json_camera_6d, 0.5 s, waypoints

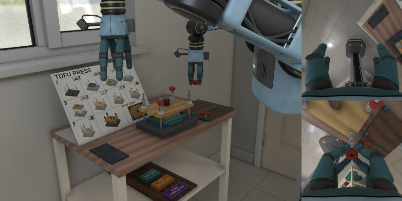R 190 -83 1192, 3 95 30, 26 -30 92, 5, tips 18 -10 132, 19 11 131, -19 10 131, -19 -10 131. L -84 -79 715, 4 95 31, 10 -31 95, 112, tips 19 66 131, 19 -66 131, -19 -66 131, -19 66 131. Base. Camera 489, -3 -95 -31
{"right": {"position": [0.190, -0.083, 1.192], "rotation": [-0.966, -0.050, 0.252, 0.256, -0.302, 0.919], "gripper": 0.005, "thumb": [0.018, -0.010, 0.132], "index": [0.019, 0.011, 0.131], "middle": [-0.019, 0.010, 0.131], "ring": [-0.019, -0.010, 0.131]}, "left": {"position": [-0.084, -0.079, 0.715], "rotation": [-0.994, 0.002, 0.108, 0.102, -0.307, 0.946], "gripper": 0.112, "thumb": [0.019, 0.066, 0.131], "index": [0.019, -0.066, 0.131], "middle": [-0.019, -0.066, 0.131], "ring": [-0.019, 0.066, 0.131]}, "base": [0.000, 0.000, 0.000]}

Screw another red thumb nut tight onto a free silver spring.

{"right": {"position": [0.168, -0.074, 1.199], "rotation": [-0.966, -0.050, 0.253, 0.256, -0.301, 0.919], "gripper": 0.000, "thumb": [0.018, -0.006, 0.130], "index": [0.019, 0.005, 0.129], "middle": [-0.019, 0.004, 0.129], "ring": [-0.019, -0.006, 0.129]}, "left": {"position": [-0.085, -0.078, 0.715], "rotation": [-0.994, 0.001, 0.108, 0.102, -0.308, 0.946], "gripper": 0.112, "thumb": [0.019, 0.066, 0.131], "index": [0.019, -0.066, 0.131], "middle": [-0.019, -0.066, 0.131], "ring": [-0.019, 0.066, 0.131]}, "base": [0.000, 0.000, 0.000]}
